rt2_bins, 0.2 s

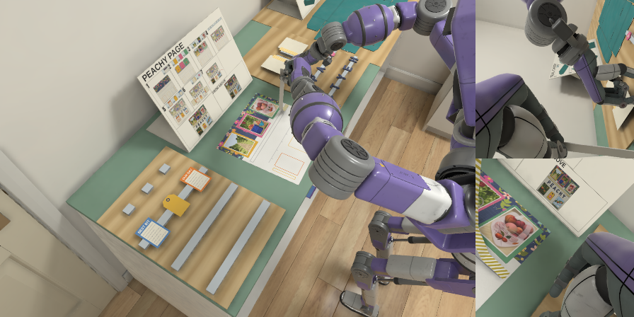R 615 -201 64, -13 -3 -99, 97 22 -14, 10, tips 15 29 125, 16 65 125, 6 44 74, -10 40 66. L 617 -48 214, 74 -23 -63, -5 92 -39, 0, tips 15 -42 124, 16 -54 126, 7 -44 68, -10 -41 61. Base. Camera 305 726 947, 30 -48 -82, -85 -53 0

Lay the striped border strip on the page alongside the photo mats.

0 127 136 126 128 128 128 229 128 128 128 128 128 128 128 128 128 128 128 128 125 143 112 129 126 129 254 128 128 128 128 128 128 128 128 128 128 128 128 128 128 128
